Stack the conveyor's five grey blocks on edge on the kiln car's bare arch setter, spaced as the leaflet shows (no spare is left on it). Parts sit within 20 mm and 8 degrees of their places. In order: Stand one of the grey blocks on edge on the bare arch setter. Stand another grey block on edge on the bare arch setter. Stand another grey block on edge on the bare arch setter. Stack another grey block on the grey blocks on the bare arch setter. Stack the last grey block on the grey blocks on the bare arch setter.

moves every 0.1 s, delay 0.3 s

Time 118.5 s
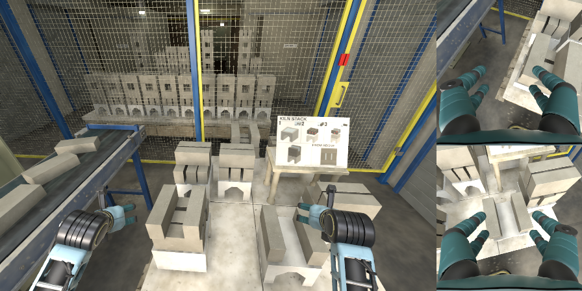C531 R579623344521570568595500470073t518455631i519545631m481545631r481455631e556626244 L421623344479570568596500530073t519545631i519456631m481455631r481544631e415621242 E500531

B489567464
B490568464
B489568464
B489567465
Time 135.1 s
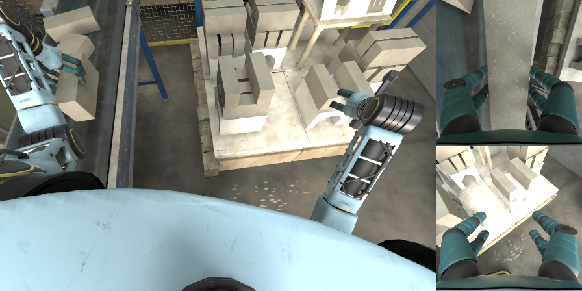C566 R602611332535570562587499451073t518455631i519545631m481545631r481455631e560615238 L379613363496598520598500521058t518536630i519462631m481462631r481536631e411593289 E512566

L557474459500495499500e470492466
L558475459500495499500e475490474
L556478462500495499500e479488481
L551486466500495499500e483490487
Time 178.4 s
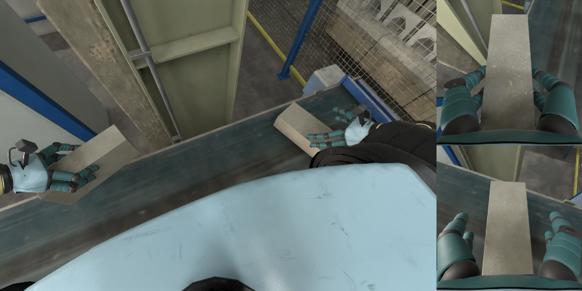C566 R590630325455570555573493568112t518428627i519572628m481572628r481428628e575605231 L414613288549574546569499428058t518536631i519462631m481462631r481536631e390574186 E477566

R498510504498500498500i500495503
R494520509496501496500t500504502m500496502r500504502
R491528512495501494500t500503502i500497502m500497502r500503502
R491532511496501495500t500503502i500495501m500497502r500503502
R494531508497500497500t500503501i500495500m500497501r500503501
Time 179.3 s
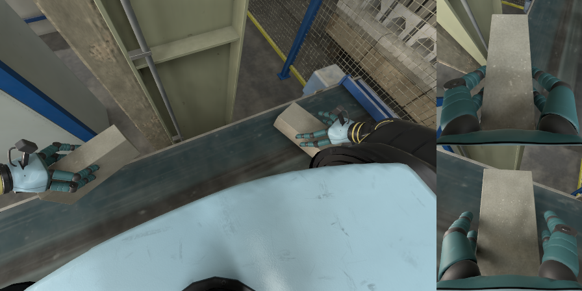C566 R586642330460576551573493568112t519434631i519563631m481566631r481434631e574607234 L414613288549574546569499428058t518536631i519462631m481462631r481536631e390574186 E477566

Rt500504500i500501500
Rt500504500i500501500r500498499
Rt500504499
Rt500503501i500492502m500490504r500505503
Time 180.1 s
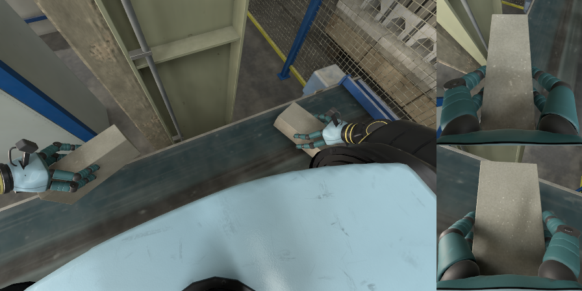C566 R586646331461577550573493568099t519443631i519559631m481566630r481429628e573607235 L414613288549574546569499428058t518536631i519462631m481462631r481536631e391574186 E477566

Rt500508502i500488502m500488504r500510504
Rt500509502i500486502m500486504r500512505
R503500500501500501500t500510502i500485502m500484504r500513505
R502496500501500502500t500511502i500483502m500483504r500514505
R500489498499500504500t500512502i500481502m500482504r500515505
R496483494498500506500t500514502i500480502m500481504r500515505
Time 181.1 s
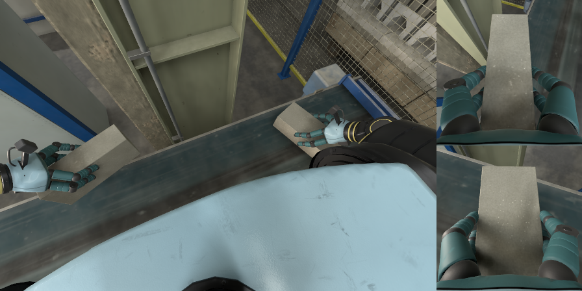C566 R584643329457577548574499568094t518446632i519556632m481561631r481440632e573607234 L414612288549574546569499428058t518536631i519462631m481462631r481536631e389574185 E477566

R469500470491499510500t500504500i500477500m500470504r500516502
R474504476489498512500t500503500i500474500m500468504r500515502
R484508485486498515500t500503500i500472500m500466504r500516502
R493513493483498517500t500503500i500469500m500463505r500516502
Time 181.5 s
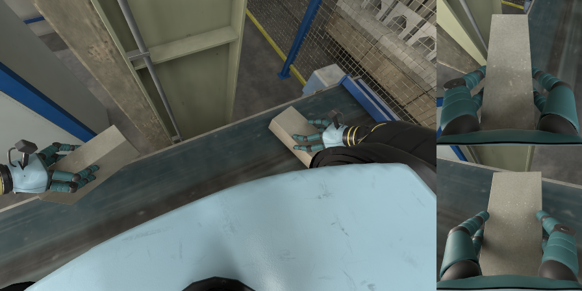C566 R576640321451575543574510567076t518460633i519553633m481562631r481448634e569605229 L413612288549574546569500428058t518536631i519462631m481462631r481536631e389574185 E477566

R501517500481498519500t500504500i500468500m500462504r500518501
R502501500500500500500t500504500i500467500m500461504r500519501 L501492498500500500500
R500502499502500497500t500504500i500468500m500461503r500519501
Ri500470498m500462501r500519500
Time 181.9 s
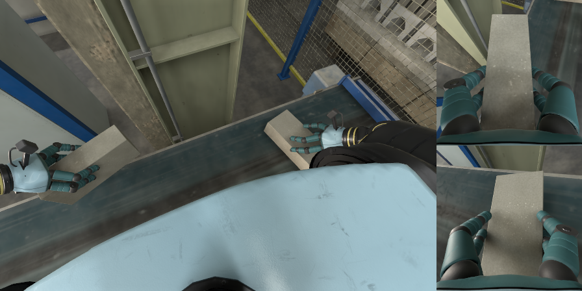C566 R574639320441572536571526566071t518464633i519552632m481563631r481451635e572606232 L414613288549574546569500428058t518536631i519462631m481462631r481536631e391574187 E477566

Rt500503499i500471497m500464500r500524500
Rt500503499i500470496m500463499r500526500
Rt500503499i500469496m500462499r500527500
Rt500503500i500468496m500460499r500529500
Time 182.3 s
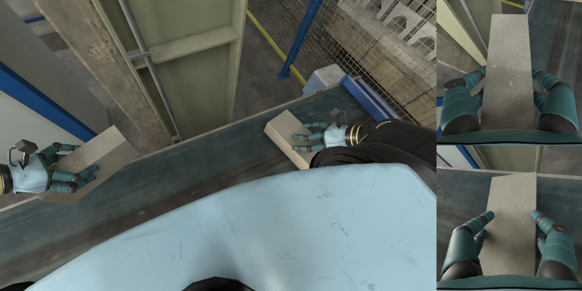C566 R575638320442573537572524565058t518469633i519543633m481553634r481450635e572606231 L414612288549574546569499428058t518536631i519462631m481462631r481536631e389574185 E477566

Rm500460498
Ri500468495
Ri500469495
R494503493
R492503492
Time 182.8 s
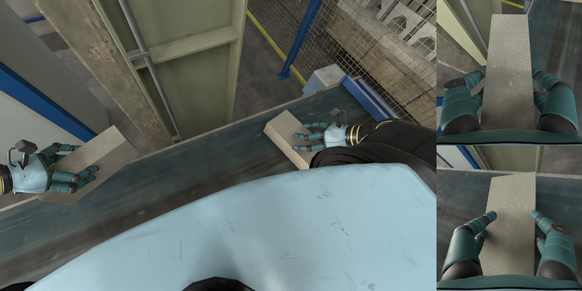C566 R575639320442572537572525565052t518473632i519541634m481552634r481451635e572606231 L414612288549574546569499428058t518536631i519462631m481462631r481536631e389574185 E477566

R488505489499498500500
R484508485497497501500
R485512487492497505500
R489515491488497510500
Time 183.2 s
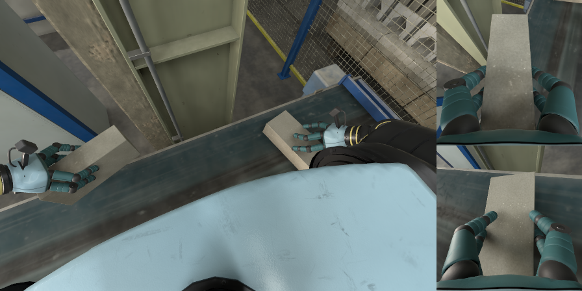C566 R574639320442572537572525565051t518473632i519541634m481551634r481450635e572606231 L414612288549574546569499428058t518536631i519462631m481462631r481536631e390574185 E477566

R495518496483498515500
R500499498500500500500r500527499 L499492497
hold
Ri500473497
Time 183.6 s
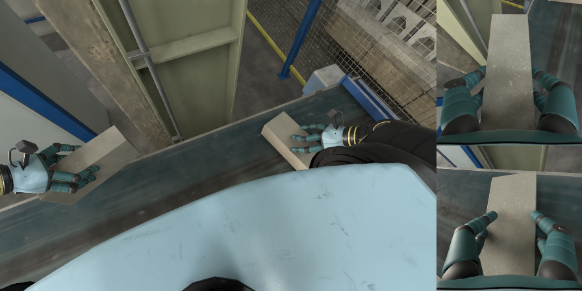C566 R572639319439572534570529565053t518473632i519542633m481553634r481453635e573606232 L414613288549574546569499428058t518536631i519462631m481462631r481536631e390574186 E477566

R495502494
R495502494500498500500
hold
hold
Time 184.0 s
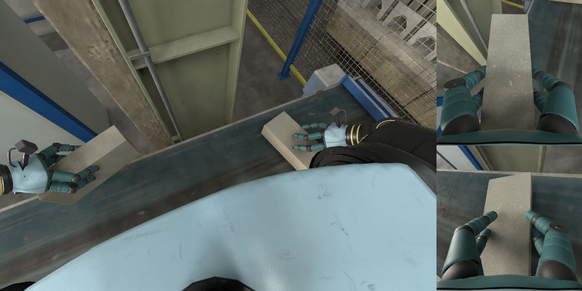C566 R574638319440572535571528564045t518473632i519535633m481546635r481458636e573606231 L414612287549574546569499428058t518536631i519462631m481462631r481536631e390574185 E477566

hold
hold
R494503493
R493506491
R491510490497498502500
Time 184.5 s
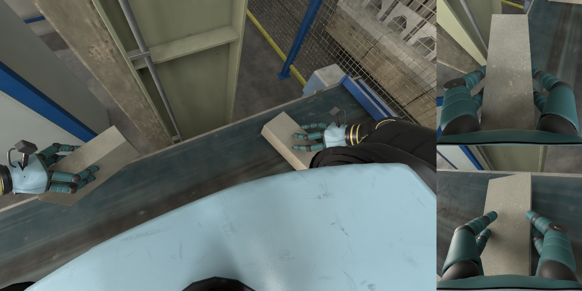C566 R573638320440572534571529565045t518473632i519535634m481546635r481458636e573606231 L414612287549574546569499428058t518536631i519462631m481462631r481536631e390574185 E477566

R490515490492497505500
R493518493488497510500i500475495
R496519496485497514500r500520499
R499499498501500499500i500476496 L498492496
hold
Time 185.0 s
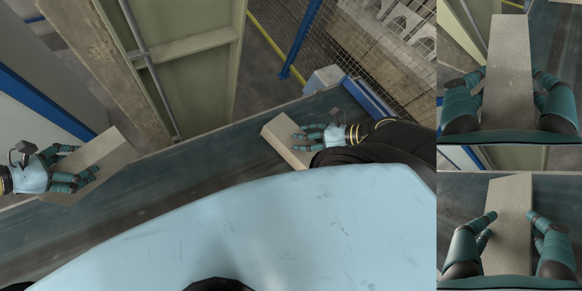C566 R573638319438571532570532564046t518473632i519535634m481547635r481460635e574606232 L414613287549574546569499428058t518536631i519462631m481462631r481536631e390574185 E477566

R499499497
hold
hold
Rm500470497
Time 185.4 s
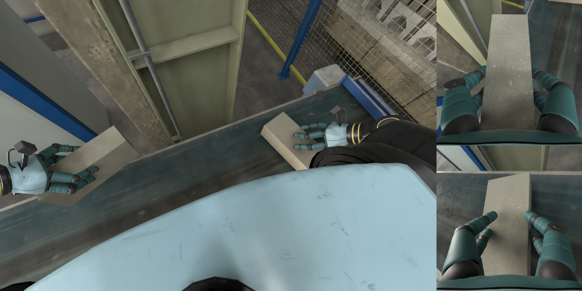C566 R574638320437571532570533564042t518473632i519532633m481543635r481461636e575606233 L414612287549574546569499428058t518536631i519462631m481462631r481536631e390574185 E477566

hold
Ri500480496 L499492496
hold
hold
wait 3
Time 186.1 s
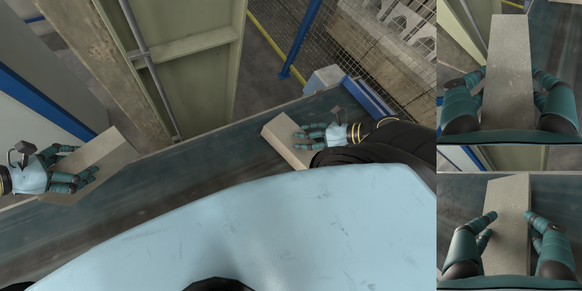C566 R574638320437571532570533564041t518473632i519531633m481543635r481461636e575606233 L414612287549574546569499428058t518536631i519462631m481462631r481536631e390574184 E477566

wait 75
Re507494494
Re519486489
Re529478485
Rt500499500i500481496m500471497r500518499e531476486
R497498495t500489501i500494500m500485500r500506500
R497495495t500470500i500521501m500510499r500484498
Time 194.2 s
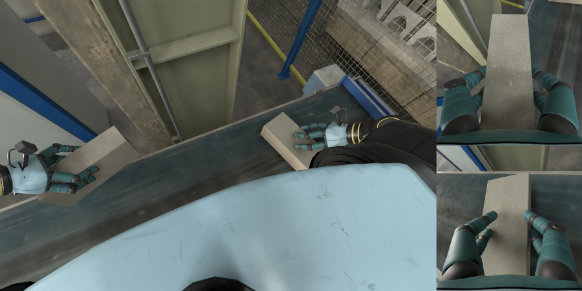C566 R574638320437571532570533564041t518473632i519531633m481542635r481461636e578604232 L414612287549574546569499428058t518536631i519462631m481462631r481536631e390574185 E477566

R497490496t500462497i500537496m500526494r500470493
R499484497t500471495i500538494m500528492r500468492
R503481498502500499500t500483495r500480494
R505480497504501497500i500511496m500509497
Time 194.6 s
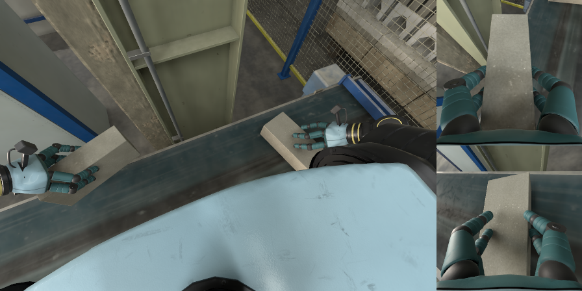C566 R574638320437571532569533564057t518460634i519534634m481545635r481460636e586598229 L414612287549574546569499428058t518536631i519462631m481462631r481536631e390574185 E477566

R504485490510503493500m500502499
R502490483516505488500
R499496477520506485500
R498500477520506485500
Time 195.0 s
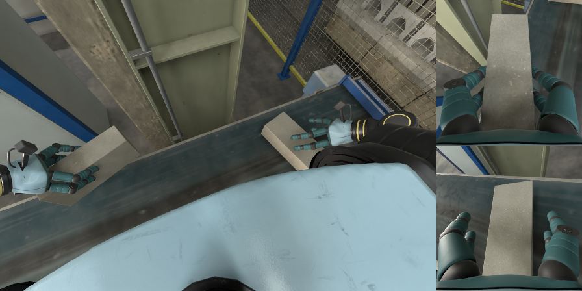C566 R574632320438571533570531565112t518431629i519569630m481571629r481431629e588597228 L414613288549574546569499428058t518536631i519462631m481462631r481536631e391574186 E477566

R499501482515504488500
R501501489509503493500
R503501495505501497500
hold
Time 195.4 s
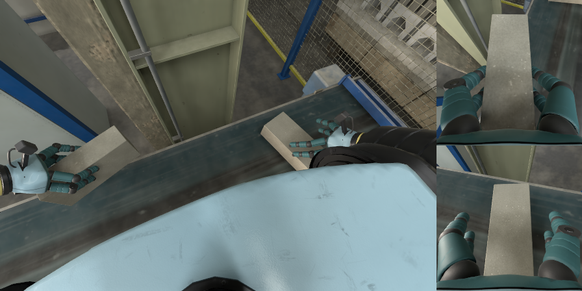C566 R574629314454571552577504563112t518429628i519571628m481571628r481429629e572593214 L414613288549574546569499428058t518536631i519462631m481462631r481536631e391574186 E477566

hold
hold
hold
R501504501499500500500t500505503i500494503m500495503r500506503
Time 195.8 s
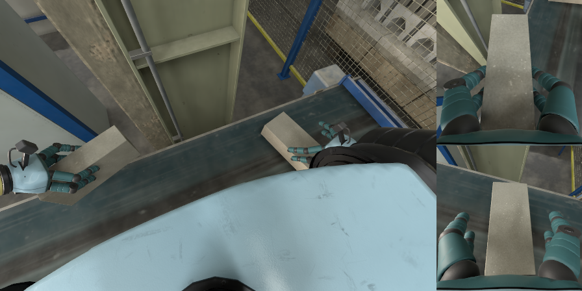C566 R574630312460570560579493561112t518429628i519571628m481571628r481429629e564590210 L414613288549574546569499428058t518536631i519462631m481462631r481536631e391574186 E477566

R500510505497501499500
R498520511495501497500t500505502m500495502r500506502
R496527515493501495500t500506501i500495501m500495501r500505501
R495532515i500495500m500495500r500505500
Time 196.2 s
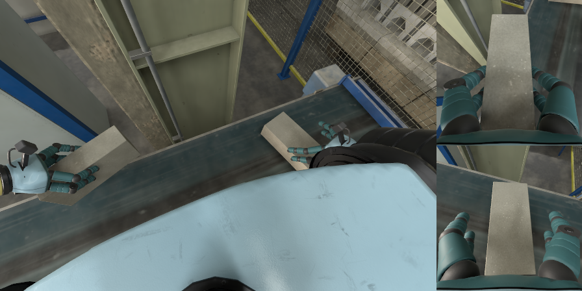C566 R573630312460570559579493561112t518430629i519570629m481570629r481430629e564590210 L414613288549574546569499428058t518536631i519462631m481462631r481536631e391574186 E477566

R495532511497501498500t500505500i500495500m500495500r500504500
R497525506t500504500i500496500m500495500r500504500
R499516502499500499500t500504500i500496500m500495500r500499500
R501508500t500504500i500496500m500499501
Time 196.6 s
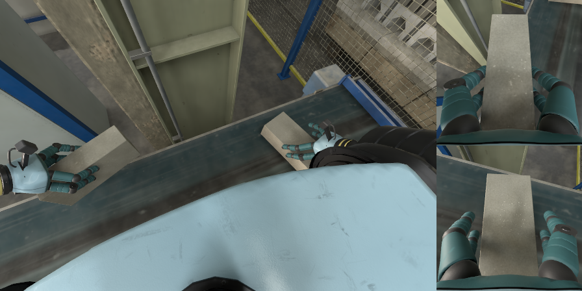C566 R571639317464575555579493561109t518438631i519563631m481563631r481438631e566595214 L414612288549574546569499428058t518536631i519462631m481462631r481536631e391574186 E477566

Rt500504500i500496500m500499501
Rt500502500i500501500
R502504500501500501500t500509502i500484503m500478504r500520505
Rt500520502i500466502m500460503r500538504
